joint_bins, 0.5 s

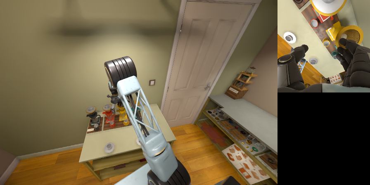R joints -11 38 -11 95 9 46 46, 770 32 280, 2 0 -100, 63 -77 1, 97, tips 0 -64 176, 30 57 178, 0 56 178, -30 57 178. Torso joints 630. Base. Camera 18 163 999, 73 -38 -58, -46 -89 0

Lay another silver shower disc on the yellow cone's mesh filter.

104 117 130 173 130 95 147 117 128 138 128 128 120 128 128 121 128 128 120 128 128 128 128 128
